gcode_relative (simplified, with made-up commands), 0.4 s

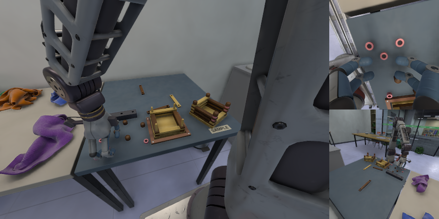R 615 267 22, 0 0 -100, 97 -24 0, 45, tips 18 -30 130, 18 31 130, -18 30 131, -18 -30 131. Base. Head -20 39. Camera 330 161 375, 73 -27 -63, -34 -94 0

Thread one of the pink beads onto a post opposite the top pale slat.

G91 G1 X-0.1 Y-0.1 Z-25.0 A0.0 B0.0 C0.0 S22.3
M100 (thumb) 0.0 13.8 0.0
M100 (index) 0.0 -12.6 0.1
M100 (middle) 0.0 -13.0 0.1
M100 (ring) 0.0 12.8 0.1
